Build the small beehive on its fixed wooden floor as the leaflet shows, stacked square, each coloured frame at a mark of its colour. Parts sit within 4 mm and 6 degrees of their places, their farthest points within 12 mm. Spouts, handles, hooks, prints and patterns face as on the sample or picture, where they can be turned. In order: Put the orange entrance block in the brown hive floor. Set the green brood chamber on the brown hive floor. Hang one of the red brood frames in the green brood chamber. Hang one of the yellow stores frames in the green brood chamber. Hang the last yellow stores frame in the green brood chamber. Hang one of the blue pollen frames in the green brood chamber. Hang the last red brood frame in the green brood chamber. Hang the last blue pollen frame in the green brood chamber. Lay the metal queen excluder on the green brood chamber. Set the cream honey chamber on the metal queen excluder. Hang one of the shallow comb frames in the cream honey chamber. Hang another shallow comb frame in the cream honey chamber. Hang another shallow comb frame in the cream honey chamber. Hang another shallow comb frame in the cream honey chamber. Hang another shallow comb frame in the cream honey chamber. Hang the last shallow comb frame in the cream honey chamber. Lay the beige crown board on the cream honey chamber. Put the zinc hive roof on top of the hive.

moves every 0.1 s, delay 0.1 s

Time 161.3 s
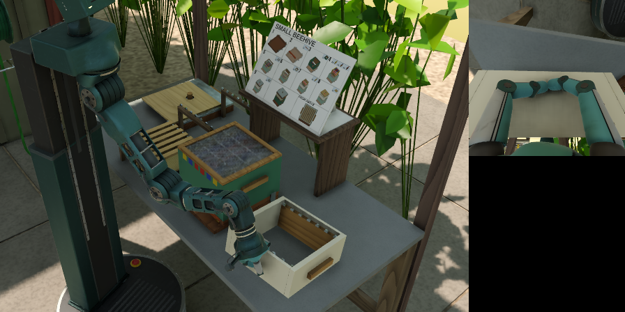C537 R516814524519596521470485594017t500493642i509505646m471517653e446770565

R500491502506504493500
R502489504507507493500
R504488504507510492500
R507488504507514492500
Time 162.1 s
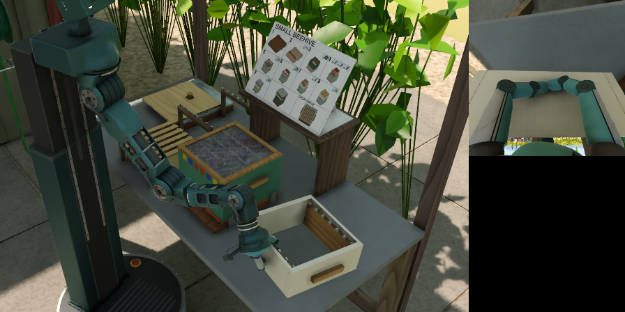C537 R522811527530593519497482598017t500493642i509505646m471517653e449769567

R511495502506513489500
R507495501505509490500
R504494501504506491500
hold
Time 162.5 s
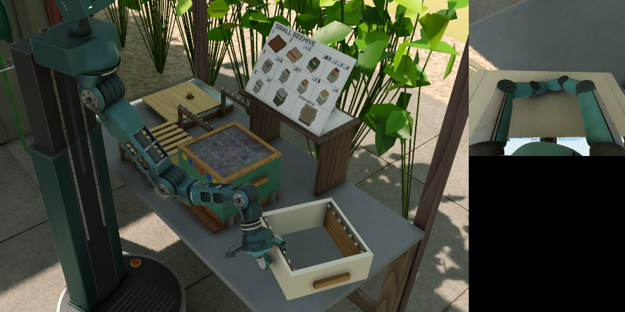C537 R527811528538591516511478597017t500493642i509505645m471517653e450768568

R500493500
hold
R498494499502500491500
hold
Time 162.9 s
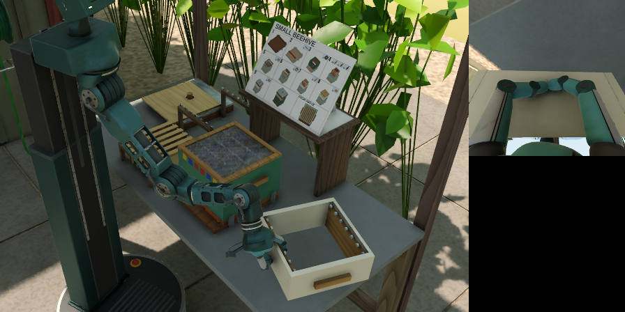C537 R528811528539591516513478597017t500493642i509505645m471517653e451768568

R498494500
hold
hold
R498493501
R498492501
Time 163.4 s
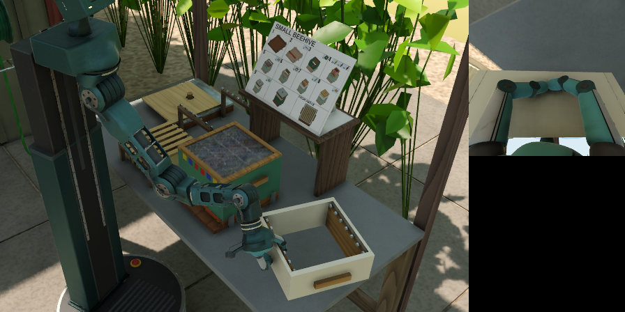C537 R527811528540591516513478597017t500493642i509505645m471517653e450768568

hold
R498493500502500491500
hold
hold
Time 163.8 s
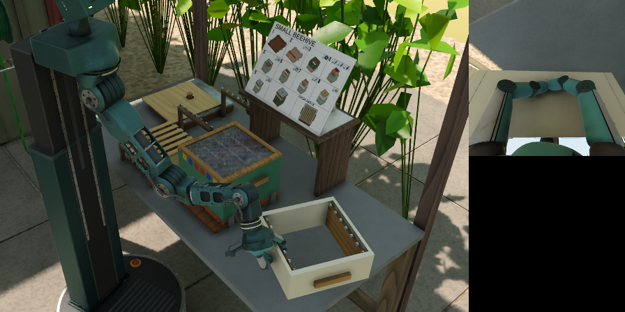C537 R527810528540590515512478597017t500493642i509505645m471517653e450769568

R498493500
R499489500e500495499
R499483500e501490500
R499476500e499484500
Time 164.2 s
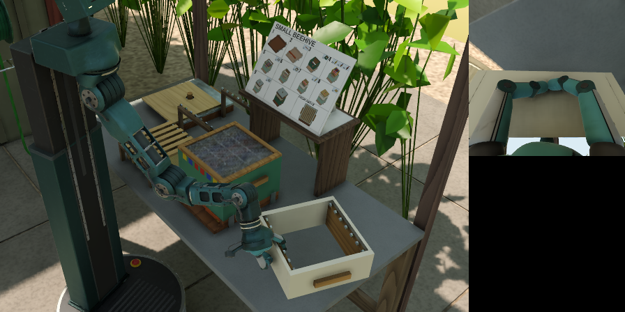C537 R527810528540590515513478597017t500493642i509505645m471517653e450768568

R497472500e498482500
R497467500e498477500
R497462500e499477499
R497464500502500491500e499477499
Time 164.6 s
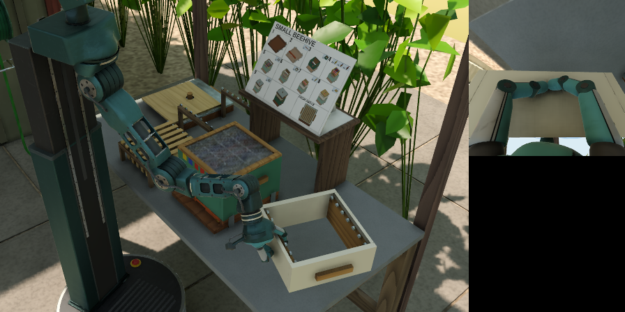C537 R528801528540590515513478597017t500493642i509505645m471517653e450759568

R498467500e499478500
R497471500e498478500
R498469500e499478500
R498470500e499478500
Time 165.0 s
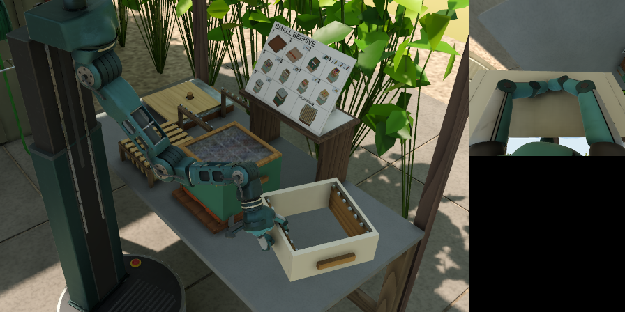C537 R528789528540590515513478597017t500493642i509505645m471517653e450749568

R498470501e499478500
R497470501e498478500
R497471501e498478500
R497471500e498478500
